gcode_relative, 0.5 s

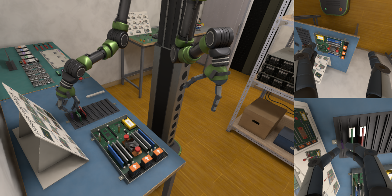R 587 -113 77, -5 0 -100, -99 10 5, 13, tips 0 -16 146, 12 14 147, -12 14 146. L 256 425 303, 19 -26 -95, 5 97 -25, 126, tips 0 75 145, 12 -74 147, -12 -74 146. Base. Camera 872 681 702, -62 -55 -57, -70 71 7

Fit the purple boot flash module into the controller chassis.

T1 G91 G1 X-0.9 Y0.9 Z0.3 A0.0 B0.0 C0.0 S12.9
